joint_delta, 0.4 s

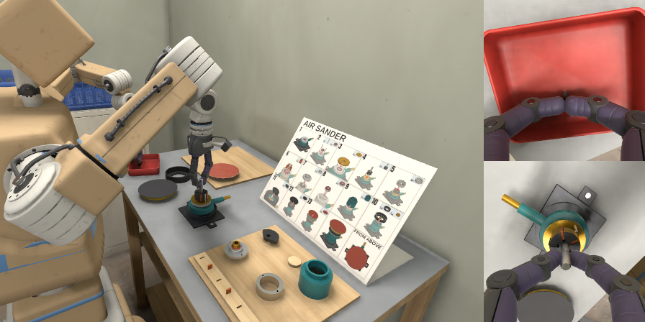R joints 131 -7 -114 83 -66 40 -31, 391 -37 111, -1 0 -100, -86 -51 0, 4, tips 0 -10 146, 0 11 146. L joints 131 64 -124 130 -73 6 -143, 333 360 23, 13 -6 -99, -45 -90 0, 0, tips 0 7 130, 0 -7 131. Torso joints 369. Base. Camera 39 -721 524, 53 74 -41, 83 -56 5

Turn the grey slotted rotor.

R547490430531613535092496t500511495i500485493 L500500500500500500500501t500493495i500509495 B500500500
